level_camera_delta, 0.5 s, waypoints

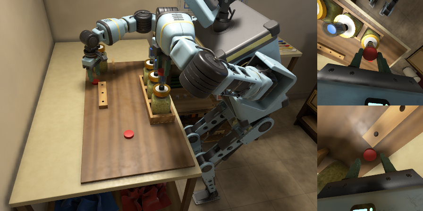R -305 680 1035, 0 100 -1, -31 -1 -95, 57. L 43 479 797, 0 100 0, 54 0 -84, 40. Base. Camera 735, 3 64 77, 100 -5 0

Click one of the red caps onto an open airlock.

R500500500 L501515500500500500486 B500500500
